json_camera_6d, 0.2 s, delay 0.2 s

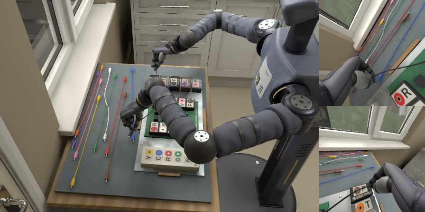R -23 -178 1408, -31 82 49, -72 -53 44, 0, tips 5 46 122, 19 37 120, 6 45 63, -10 43 56, -22 42 50. L -103 86 1190, 5 87 50, 96 9 -26, 0, tips 13 -41 124, 16 -58 125, 7 -45 65, -10 -42 58, -22 -41 53. Base. Camera 977, 1 -70 -71
{"right": {"position": [-0.023, -0.178, 1.408], "rotation": [-0.618, 0.214, -0.756, -0.722, -0.534, 0.439], "gripper": 0.000, "thumb": [0.005, 0.046, 0.122], "index": [0.019, 0.037, 0.120], "middle": [0.006, 0.045, 0.063], "ring": [-0.010, 0.043, 0.056], "little": [-0.022, 0.042, 0.050]}, "left": {"position": [-0.103, 0.086, 1.190], "rotation": [0.267, -0.493, 0.828, 0.962, 0.093, -0.255], "gripper": 0.000, "thumb": [0.013, -0.041, 0.124], "index": [0.016, -0.058, 0.125], "middle": [0.007, -0.045, 0.065], "ring": [-0.010, -0.042, 0.058], "little": [-0.022, -0.041, 0.053]}, "base": [0.000, 0.000, 0.000]}

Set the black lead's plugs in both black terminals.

{"right": {"position": [-0.069, -0.185, 1.428], "rotation": [-0.795, 0.118, -0.595, -0.492, -0.698, 0.520], "gripper": 0.000, "thumb": [0.016, 0.059, 0.119], "index": [0.020, 0.034, 0.119], "middle": [0.006, 0.045, 0.063], "ring": [-0.010, 0.043, 0.055], "little": [-0.022, 0.042, 0.051]}, "left": {"position": [-0.118, 0.095, 1.183], "rotation": [0.170, -0.493, 0.853, 0.985, 0.061, -0.161], "gripper": 0.000, "thumb": [0.015, -0.048, 0.122], "index": [0.016, -0.053, 0.123], "middle": [0.007, -0.045, 0.065], "ring": [-0.011, -0.043, 0.057], "little": [-0.021, -0.041, 0.053]}, "base": [0.000, 0.000, 0.000]}
